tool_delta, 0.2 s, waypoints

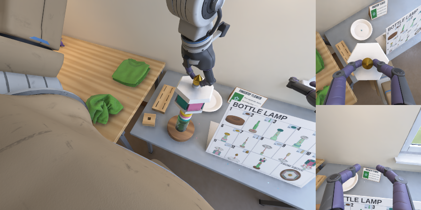R 444 271 270, 30 34 89, 95 1 -32, 38, tips 0 -27 146, 0 27 146. L 127 276 290, 30 93 22, 59 0 -81, 21, tips 0 17 146, 0 -20 146. Base. Head 40 55. Camera 666, 0 82 57, 100 0 0

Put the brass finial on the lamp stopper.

R500500500500500500501t500500500i500500500 L500500500500500500506t500504500i500496500 B500500500
